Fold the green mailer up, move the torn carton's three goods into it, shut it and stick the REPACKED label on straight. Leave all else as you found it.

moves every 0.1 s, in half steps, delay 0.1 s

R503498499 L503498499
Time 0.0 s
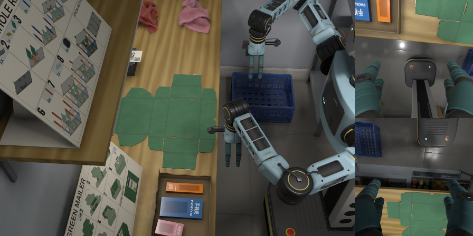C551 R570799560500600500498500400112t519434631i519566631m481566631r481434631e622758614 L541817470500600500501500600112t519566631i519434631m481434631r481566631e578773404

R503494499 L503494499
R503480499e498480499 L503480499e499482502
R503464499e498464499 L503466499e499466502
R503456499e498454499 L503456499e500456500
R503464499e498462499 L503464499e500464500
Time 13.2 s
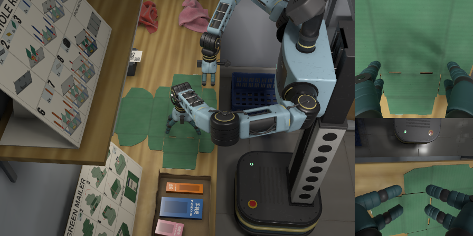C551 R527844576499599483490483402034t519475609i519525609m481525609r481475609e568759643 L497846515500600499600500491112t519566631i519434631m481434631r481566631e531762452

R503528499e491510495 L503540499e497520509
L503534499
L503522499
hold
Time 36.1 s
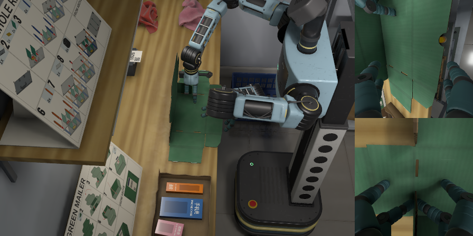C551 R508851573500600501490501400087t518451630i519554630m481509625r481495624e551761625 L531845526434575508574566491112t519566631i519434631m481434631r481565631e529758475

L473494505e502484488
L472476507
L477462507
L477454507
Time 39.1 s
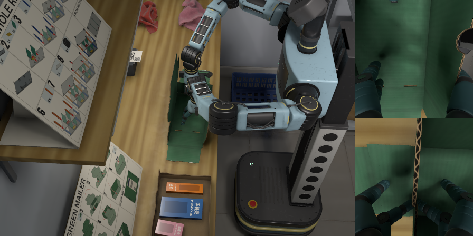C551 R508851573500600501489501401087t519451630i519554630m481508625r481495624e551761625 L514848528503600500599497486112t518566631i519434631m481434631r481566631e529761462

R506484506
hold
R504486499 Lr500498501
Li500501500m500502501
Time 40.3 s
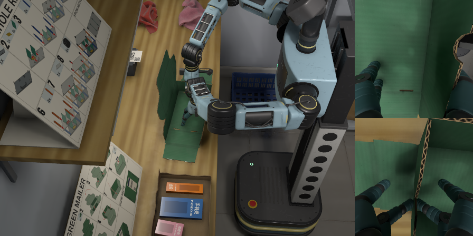C551 R508849574500600500490500401076t519455631i519548631m481508625r481494625e552760627 L514851529505600500599495485112t519565632i519434631m481433631r481565632e529762463

Rt500516501i500484499 Lt499500500
Rt500517500i500484498 Li500501500m500504501r500501499
Rt500518498i500484497 Li500501501m500504502
Ri500484496 Lr500501500
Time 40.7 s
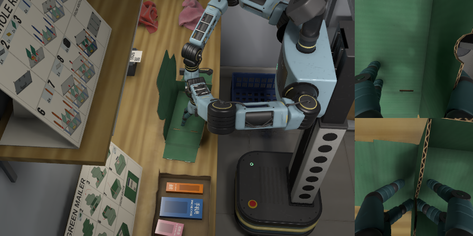C551 R508849574500600500490500401031t519480633i519527631m481508625r481494625e552760627 L514851529505600500599495485112t518565631i519434631m481433631r481565631e529762463

Ri500485495 Lt501500501
Ri500485495
Ri500486494
Li500502500
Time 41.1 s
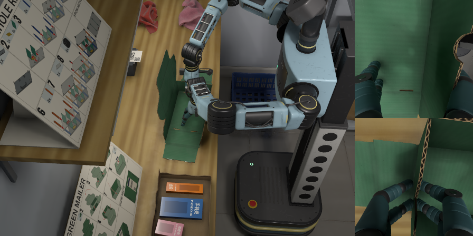C551 R508849574500600500490500401002t519491631i519510627m481508625r481494625e552760627 L514851529504600500599496484112t518567631i519434631m481433631r481566631e529762463

Ri500486492 Lt500497500
Rt500503500 Lm500505501
Rt499506499i500487492 Lm500505501
Rt499509498i500487492 Lm500505502
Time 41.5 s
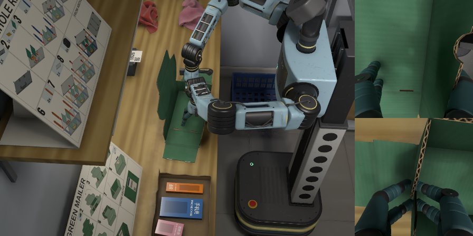C551 R508849574500600500490500401000t519489632i519504625m481508625r481494625e552760627 L514851529505600500599496485112t519566631i519434631m481434631r481566631e529762463

Rt499512495i500490497
Rt500521488i500487492 Li500501501
Ri500486491
Ri500485489 Lt500500501r500499501
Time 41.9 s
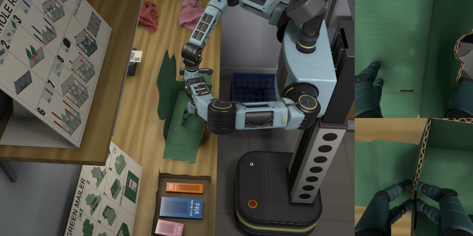C551 R508849574500600500489500401000t518491632i519505626m481508625r481494625e552760627 L514851529504600500599496485112t519565631i519434631m481434631r481566631e529762463

Rt500517491i500483489
hold
hold
Lr500499500
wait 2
R503512499 Lt500498501
R503524499 Lm500506502
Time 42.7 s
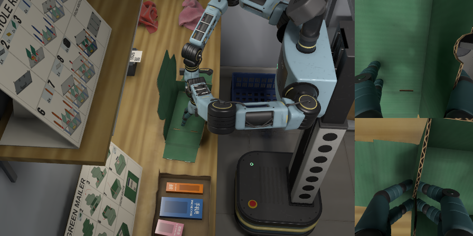C551 R508849574500600500490500401000t519493631i519506625m481508625r481494625e552760627 L514851529504600500599496484112t519567631i519434631m481433631r481566631e529762463

R503532499 Lt500497501
R503534499 Lr500501500
R503530499 Lt500499500
Lt500502499
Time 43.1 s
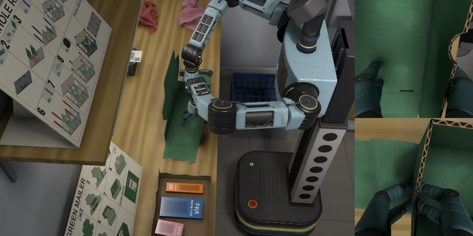C551 R508851574500600500490500401000t518493631i519506625m481508625r481494624e552761626 L514851529504600500599496485112t519565632i519434631m481434631r481565631e529762463

hold
hold
L505482498500504500500t500489500i500512500m500514500r500488500
L506460494501508504500m500513500
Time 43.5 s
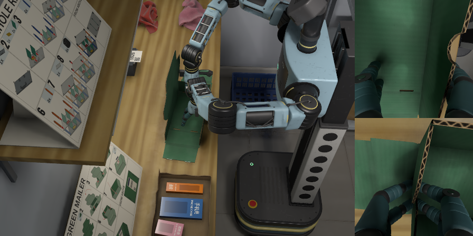C551 R508851574500600500490500401000t518493630i519506625m481508625r481494624e552761626 L514851529504600500599496485112t519566631i519434631m481434631r481566631e529762463

L498448474500510506500t500489500i500511500m500511500r500489500
L488450449500508506500t500490499i500510499m500510499r500490499
L479462427t500490499i500511499m500511498r500490499
L474474415t500489494i500511496m500511494r500490497
